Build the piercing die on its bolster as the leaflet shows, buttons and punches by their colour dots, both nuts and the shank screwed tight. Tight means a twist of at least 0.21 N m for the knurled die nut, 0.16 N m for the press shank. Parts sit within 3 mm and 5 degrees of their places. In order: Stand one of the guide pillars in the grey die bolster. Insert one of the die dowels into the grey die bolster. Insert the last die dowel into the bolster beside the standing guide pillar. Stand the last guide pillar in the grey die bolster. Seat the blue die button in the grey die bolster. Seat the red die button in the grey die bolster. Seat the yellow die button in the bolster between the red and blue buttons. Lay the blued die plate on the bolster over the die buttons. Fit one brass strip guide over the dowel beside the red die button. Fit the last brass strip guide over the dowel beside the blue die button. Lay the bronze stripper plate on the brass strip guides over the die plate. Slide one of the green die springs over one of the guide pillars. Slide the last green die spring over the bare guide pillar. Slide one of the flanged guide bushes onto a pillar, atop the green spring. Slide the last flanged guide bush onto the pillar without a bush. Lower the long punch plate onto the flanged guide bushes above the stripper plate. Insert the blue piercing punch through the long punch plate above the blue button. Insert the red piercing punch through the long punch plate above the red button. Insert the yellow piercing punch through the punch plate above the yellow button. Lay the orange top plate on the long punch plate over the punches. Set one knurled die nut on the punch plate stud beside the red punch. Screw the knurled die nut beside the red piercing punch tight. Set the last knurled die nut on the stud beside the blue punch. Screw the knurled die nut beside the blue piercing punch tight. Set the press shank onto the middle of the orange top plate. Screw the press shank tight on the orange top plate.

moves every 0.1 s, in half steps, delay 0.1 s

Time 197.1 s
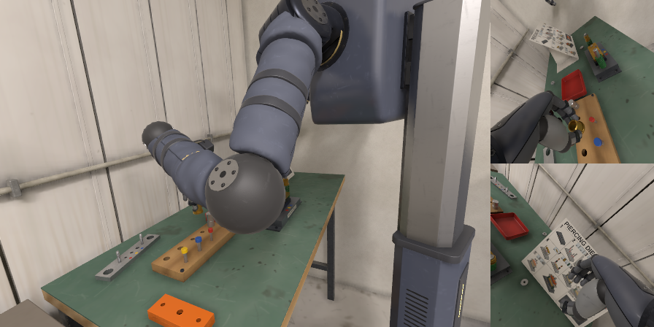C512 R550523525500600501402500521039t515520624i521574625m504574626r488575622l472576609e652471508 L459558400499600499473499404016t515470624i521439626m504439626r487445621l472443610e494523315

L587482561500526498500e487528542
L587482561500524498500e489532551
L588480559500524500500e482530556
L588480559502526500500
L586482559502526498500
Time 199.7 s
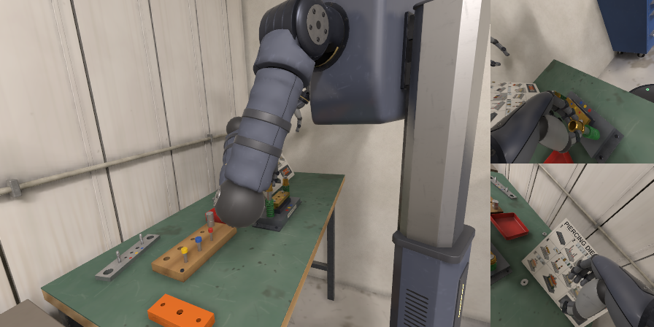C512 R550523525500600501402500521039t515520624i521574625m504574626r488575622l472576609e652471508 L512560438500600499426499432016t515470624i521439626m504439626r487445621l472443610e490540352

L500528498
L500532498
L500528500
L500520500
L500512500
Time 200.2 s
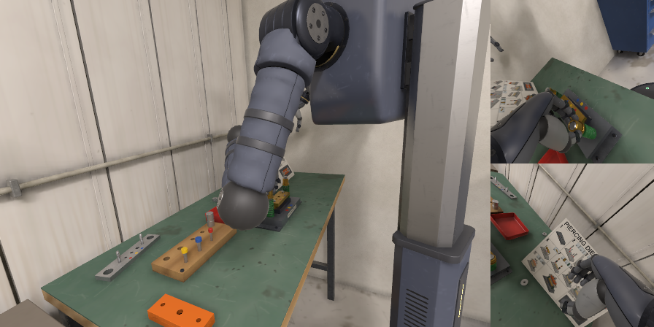C512 R550523525500600501402500521039t515520624i521574625m504574626r488575622l472576609e652471508 L512567438500600499426499432016t515470624i521439626m504440626r487445621l472443610e492541349

L500506500
L500506500
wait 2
Lt501492498i500505498m500504498
Lt500497499i500502499m500501499
Lt500501500i500499500m500499500r500499500l500499500
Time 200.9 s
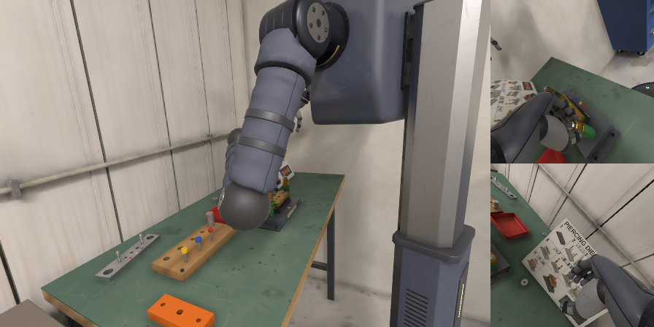C512 R550523525500600501402500521039t515520624i521574625m504574626r488575622l472576609e652471508 L512568438500600499426500432016t515470624i521440626m504440626r487445621l472443610e493541349

Lt500502500i500497500m500497500r500497500l500497500
Lt500503500i500496500m500496500r500496500l500496500
Lt500504500i500495500m500496500r500495500l500495500
Lt500506500i500492500m500491500r500487500l500490500
Lt500504500m500493500r500487500
Lt500502500l501491500
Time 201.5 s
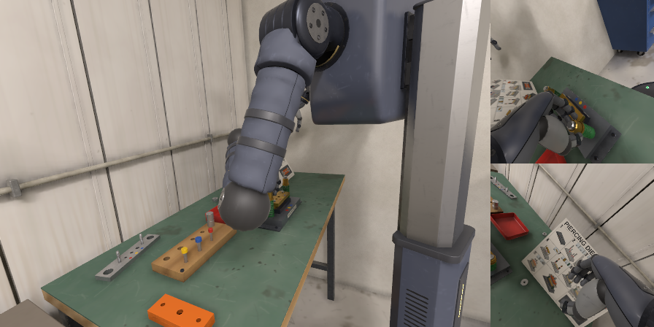C512 R550523525500600501402500521039t515520624i521574625m504574626r488575622l472576609e652471508 L512568438500600499426499432027t515476624i521433625m504434625r487438621l472437610e493541349

Ll501494500
hold
L498500498
hold
hold
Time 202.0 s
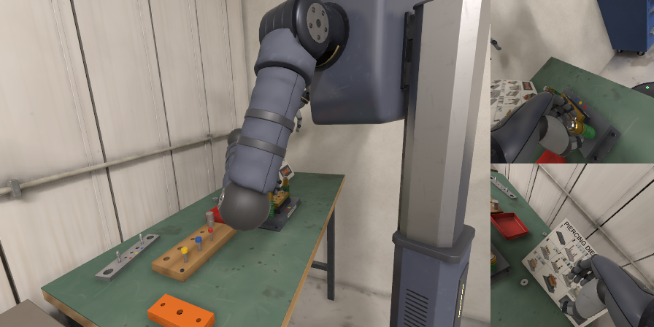C512 R550523525500600501402500521039t515520624i521574625m504574626r488575622l472576609e652471508 L512568438500600499426499432034t515478624i521429625m504429625r487428621l473427610e493541349

L500496500
L500482500
L500466500
L500450500502500500500
L500440500
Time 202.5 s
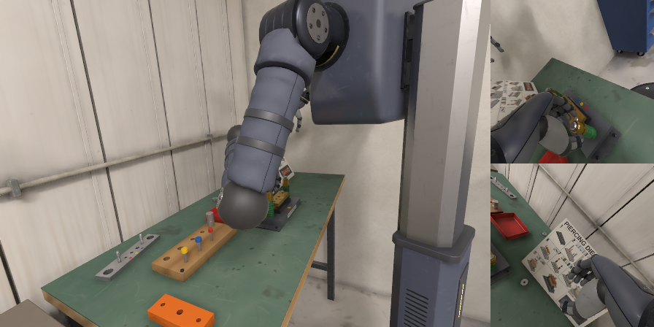C512 R550523525500600501402500521039t515520624i521574625m504574626r488575622l472576609e652471508 L512565438500600499426500432034t515478624i521429625m504429625r487428621l473427610e492540350

L500440500
L500444500
L502454500
L502464500
L500480500
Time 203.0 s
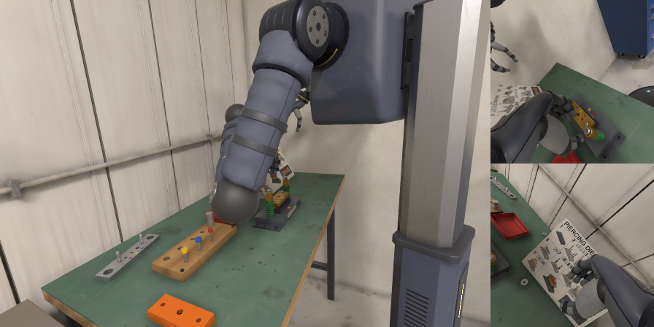C512 R550523525500600501402500521039t515520624i521574625m504574626r488575622l472576609e652471508 L512550438500600500426500432034t515478624i521429625m504429625r487428621l473427610e488540356

hold
L500500500
hold
hold
L500500500500502498500
L502500500503504496500
